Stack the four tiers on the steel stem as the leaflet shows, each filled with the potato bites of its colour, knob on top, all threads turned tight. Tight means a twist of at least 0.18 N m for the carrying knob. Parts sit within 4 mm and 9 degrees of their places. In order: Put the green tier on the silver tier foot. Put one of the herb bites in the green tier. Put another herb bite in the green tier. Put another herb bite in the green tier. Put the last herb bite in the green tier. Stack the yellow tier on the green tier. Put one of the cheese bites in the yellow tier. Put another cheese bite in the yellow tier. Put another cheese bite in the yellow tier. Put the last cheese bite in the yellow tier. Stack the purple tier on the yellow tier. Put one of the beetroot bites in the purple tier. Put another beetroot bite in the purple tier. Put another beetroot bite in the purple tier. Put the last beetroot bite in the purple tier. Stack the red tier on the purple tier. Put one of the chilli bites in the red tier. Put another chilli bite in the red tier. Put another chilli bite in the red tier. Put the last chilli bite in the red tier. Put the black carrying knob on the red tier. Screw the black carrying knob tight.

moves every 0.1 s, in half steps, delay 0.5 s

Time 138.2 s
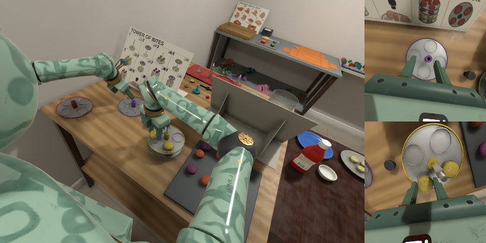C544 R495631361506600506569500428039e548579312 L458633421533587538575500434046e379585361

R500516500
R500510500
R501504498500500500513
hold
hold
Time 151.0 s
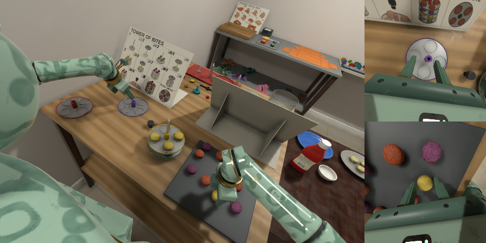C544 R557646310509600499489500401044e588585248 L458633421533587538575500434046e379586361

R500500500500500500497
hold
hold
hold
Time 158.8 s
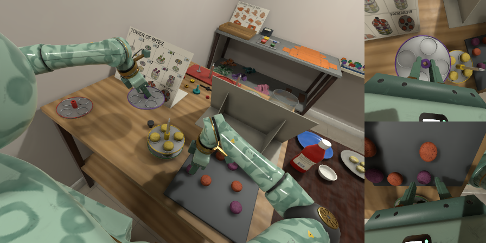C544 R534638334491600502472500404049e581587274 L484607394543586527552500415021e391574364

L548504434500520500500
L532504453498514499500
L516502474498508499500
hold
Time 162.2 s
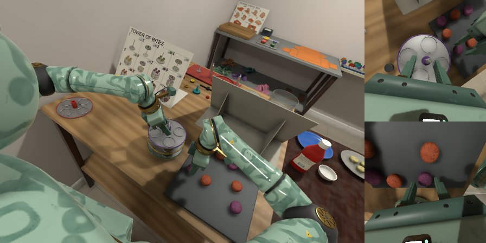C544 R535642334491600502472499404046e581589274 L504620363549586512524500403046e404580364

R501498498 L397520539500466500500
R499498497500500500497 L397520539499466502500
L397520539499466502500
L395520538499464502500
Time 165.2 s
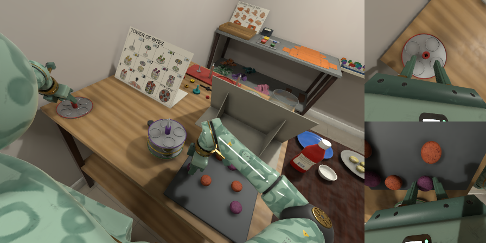C544 R534642335492600502472500404039e581589275 L396636403505586550599500489046e335578333

R461464577
R457484570
R468510545
R482528520
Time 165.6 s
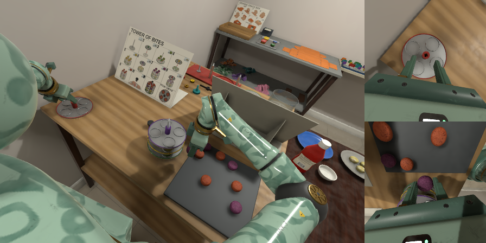C544 R531626346492600502472499404039e576580286 L396636403505586550599500489046e335578333

R496526505
hold
hold
hold
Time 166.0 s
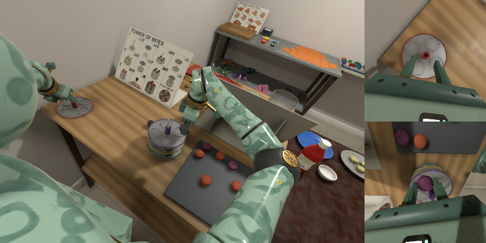C544 R521618364492600501472499404039e562575302 L396636403505587550599500489046e335578333

hold
R498508499
R497516501
R497518501
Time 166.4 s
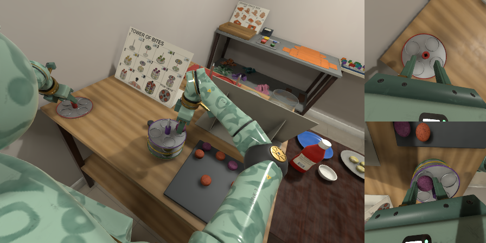C544 R520622365492600502472499404039e562577303 L396636403505587550599500489046e335578333

R498516499
R499510497
R501504498500500500513
hold
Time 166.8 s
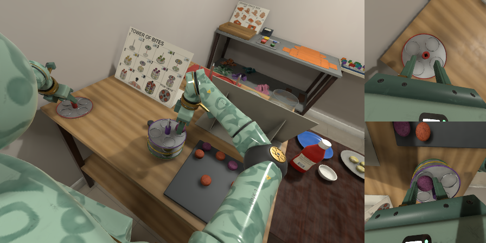C544 R520624365492600502472500404039e561578303 L396636403505587550599500489046e335578333

hold
hold
hold
hold
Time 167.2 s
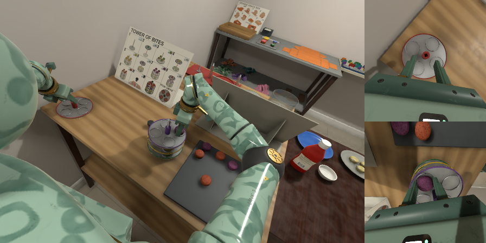C544 R520626365492600502472500404052e561579303 L396636403505587550599500489046e335578333

R505482498500498500500
R519468498501494498500
R548478496500486496500
R578500494498476495497
R595524495498472495500
R597540494499472493500
R591550493502474492500
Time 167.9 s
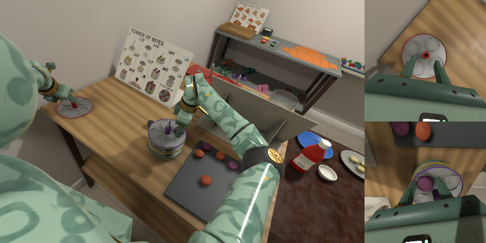C544 R520625365492600502472500404052e562578303 L396636403505587550599500489046e335578333

R578552494501476494500
R554548496500484496500
R531538499502492496500
R512520499502496496500
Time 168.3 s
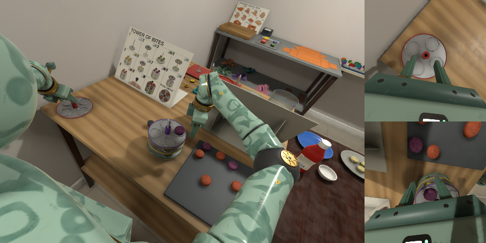C544 R535625364495600500487499401049e566575298 L396636403505586550599500488046e335578333

R503506497
hold
hold
hold
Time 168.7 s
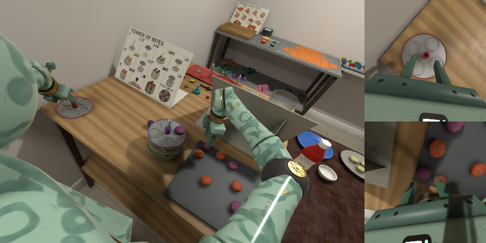C544 R552637363499600499505499400049e571579294 L396636403505587550599500489046e335578333

R500514500500500500497
R500528500500500500496
R499534497
R499530497
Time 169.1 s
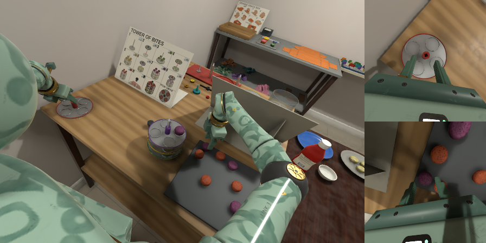C544 R553639363500600500506500400049e571580293 L396636403505586550599500489046e335578333

R498518499
R500508500
hold
hold
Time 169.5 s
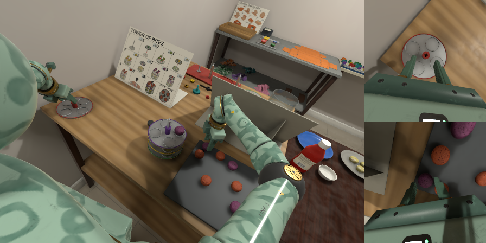C544 R553644363500600500506500400045e570582293 L396636403505587550599500489046e335578333

R499498497500500500497
hold
hold
R500500500500500500497
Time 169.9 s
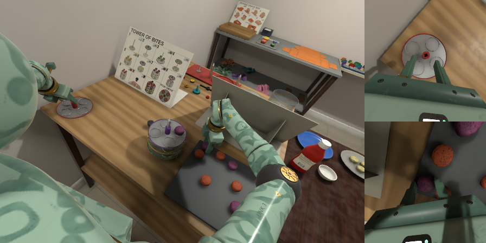C544 R553646363500600500506500400045e570584293 L396636403505587550599500489046e335578333

hold
hold
hold
R500500500500500500497
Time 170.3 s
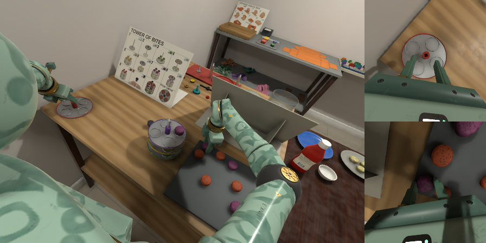C544 R553646363500600500506500400042e570584293 L396636403505587550599500489046e335578333

R500500500500500500496
R500500500500500500509
R501500498500500500509
hold
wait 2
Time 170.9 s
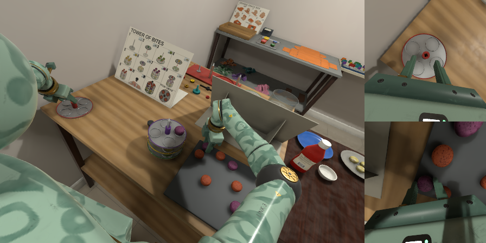C544 R553646363500600500506500400039e570584293 L396636403505586550599500489046e335578333

hold
R496482498
R493460497
R480440491
R464428483
R445430475
R430436470
R421446466
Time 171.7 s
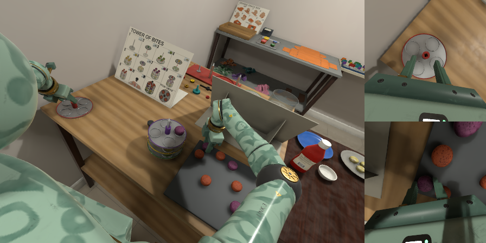C544 R553644363500600500506500400039e570582293 L396636403505587550599500489046e335578333

R415452464
R413456465
R410458466
R406468470
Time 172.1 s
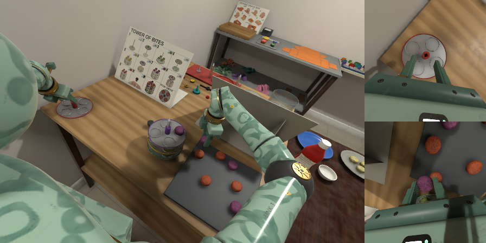C544 R546631360501600500506500400039e572576293 L396636403505586550599500489046e335578333

R403478478
R403490495
R408498518
R431508545
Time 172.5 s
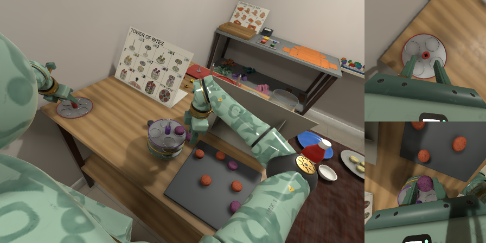C544 R526619352501600500506500400039e569571296 L396636403505587550599500489046e335578333

R456518563
R476526553e458522525
R490530531
R497520512
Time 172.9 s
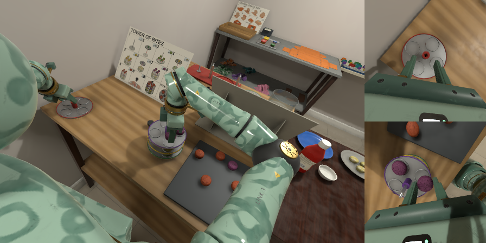C544 R508616349501600500506500400039e562570303 L396636403505587550599500489046e335578333

R501508503
hold
hold
hold
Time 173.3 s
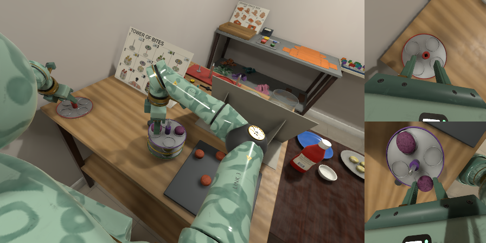C544 R496620360500600499506499400039e548573312 L396636403505587550599500489046e335578333

R503508497
R503516497
R503518497
R503516499
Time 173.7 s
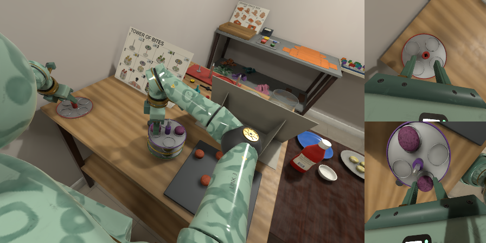C544 R496622361500600500506500400039e548574312 L396636403505587550599500489046e335578333

R500510500
R500504500500500500514
hold
hold
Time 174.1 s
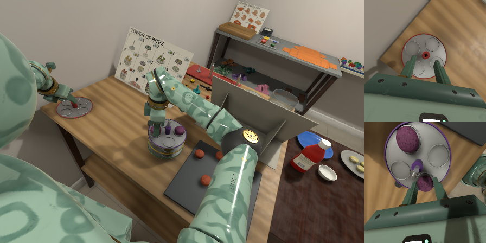C544 R497624361500600500506500400039e549575312 L396636403505587550599500489046e335578333

hold
hold
hold
R500480496
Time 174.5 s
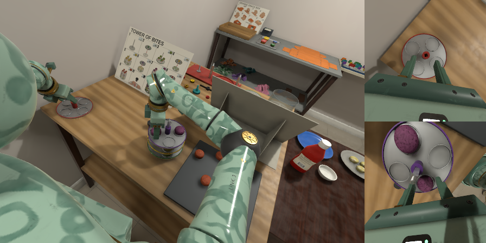C544 R497626361500600500506500400053e549577312 L396636403505587550599500489046e335578333

R502462490500498500497
R512452468500494500500
R526454444500492500500
R544472428500488500500
R560494422500484500500
R573510428498484499500
R581518434497484501500
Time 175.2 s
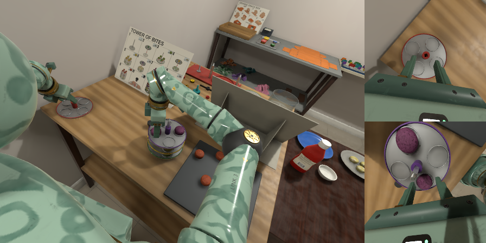C544 R497623360500600500507500400050e549574311 L396636403505587550599500489046e335578333

R584522437497484501500
R586522441498484499500
R587522443498484499500
R587522443500484500500
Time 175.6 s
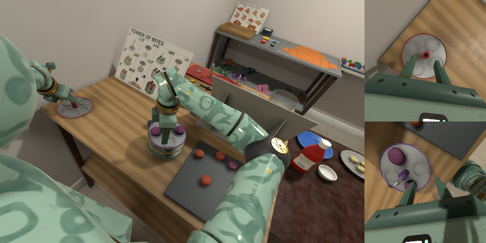C544 R508617345500600501517501401050e566572299 L396636403506586550599500488046e335578333

R586522442498484499500
R586522442498486499500
R585522444500486500500
R587522443500484500500
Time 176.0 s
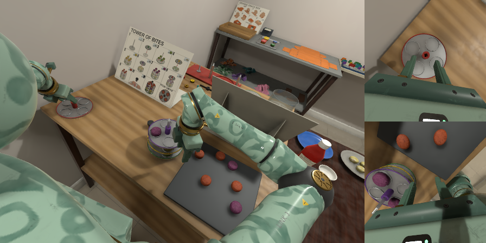C544 R526621332500600500529500404050e580573280 L396636403506586550599500488046e335578333

R586520442499484497500
R584522446499486497500
R581526449500486500500
R573532452500486500500
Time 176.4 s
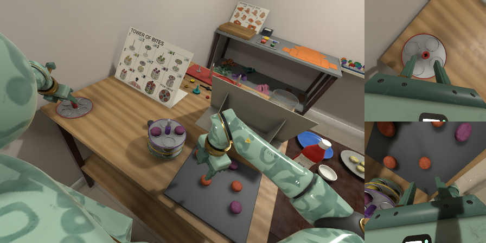C544 R542626321500600500538500408050e586574264 L396636403506586550599500488046e335578333

R551534466
R529530480501496498500
R512518492
R503506497
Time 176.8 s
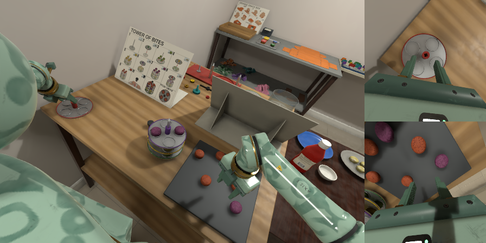C544 R563631307500600500550500413050e589574238 L396636403506586550599500488046e335578333

hold
hold
hold
hold
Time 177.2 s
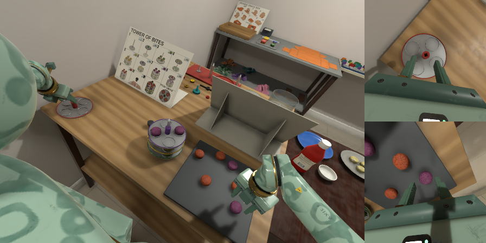C544 R573638301500600500555500417050e588574231 L396636403505587550599500489046e335578333

hold
R497498501
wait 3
R496514498500500500497
R494530499
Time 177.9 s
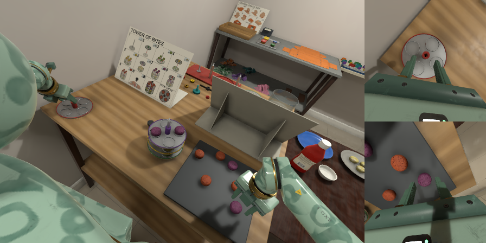C544 R573639301500600500555500416050e588574231 L396636403505586550599500489046e335578333

R494534499500500500497
R496530500
R500518500
R500508500
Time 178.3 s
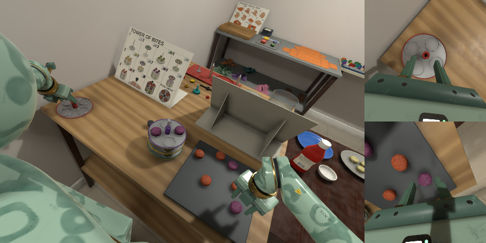C544 R572639301500600500555500416049e588574231 L396636403505586550599500489046e335578333

hold
hold
R501498498500500500497
R501498498500500500496
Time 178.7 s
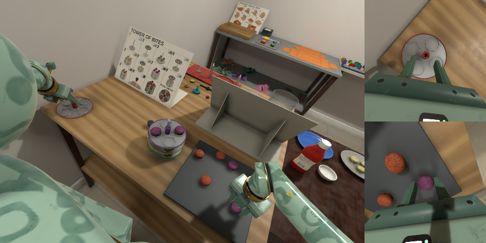C544 R571646301500600500555500417044e588576232 L396636403505587550599500489046e335578333

hold
R500498500500500500497
hold
hold
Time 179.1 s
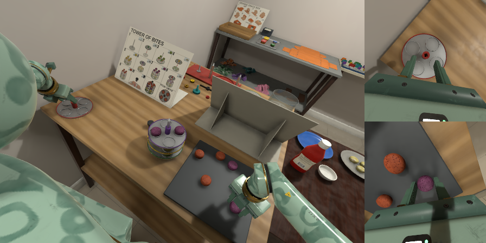C544 R571646301500600500555500416044e588576233 L396636403505586550599500489046e335578333

hold
R498500499
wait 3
R497480501500498500500
R493458506
R476440520500492500500
R456434535500486500500
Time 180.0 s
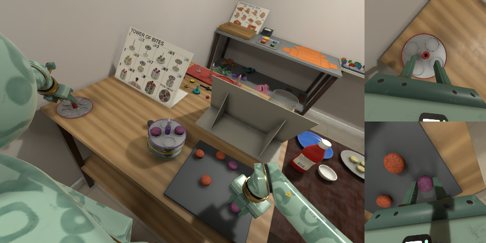C544 R571646301500600500555500416039e588576233 L396636403505586550599500489046e335578333

R437444551500480500500
R424460560498476499500e502492593
R420472565500474500500
R419476566500472500500
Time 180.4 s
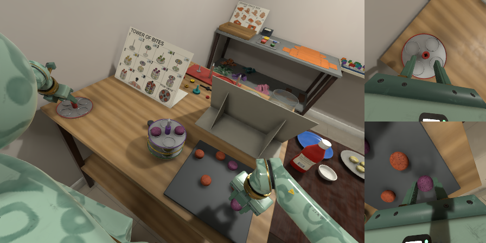C544 R569638303500600500557500418039e589575234 L396636403505586550599500489046e335578333

R417478566499472502500
R416478567500474500500
R416476567502474501500
R417476566502472501500
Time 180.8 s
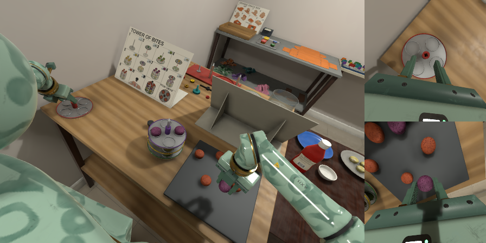C544 R554629316501600500570500429039e589574252 L396636403505587550599501489046e335578333

R418478564502474501500
R417480566502474501500
R420484565501474503500
R426490561502476501500
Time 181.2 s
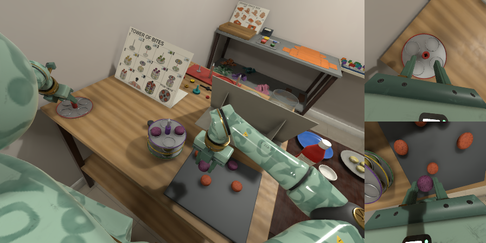C544 R538625329501600499582499443039e585573270 L396636403505587550599501489046e335578333

R444504545502482501500
R466518526502488501500
R486516511
hold
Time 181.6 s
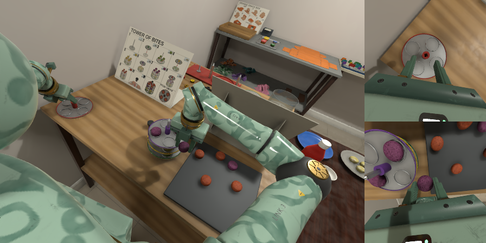C544 R518620345500600499593499462039e570569295 L396636403505587550599501489046e335578333

hold
hold
hold
hold
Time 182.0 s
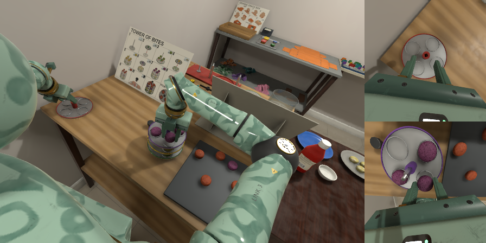C544 R510622352500600500596499472039e562569302 L396636403505587550599500489046e335578333

hold
hold
R501500498
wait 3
R501506498
R503514497
R503518497
R501516498
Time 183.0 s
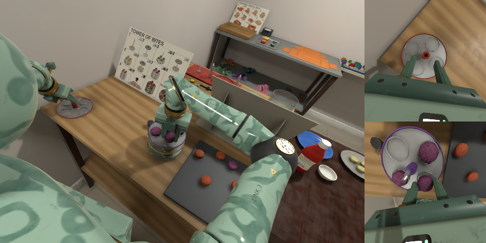C544 R510622352500600500596500472039e562570302 L396636403505587550599500489046e335578333

R498510499
R498504499500500500513
hold
hold
hold
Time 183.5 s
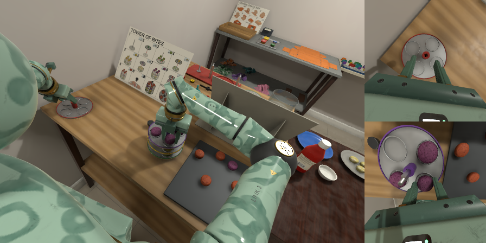C544 R510625351500600500596500472039e563571302 L396636403505587550599500489046e335578333

hold
hold
R505480498
R517464497500498500500
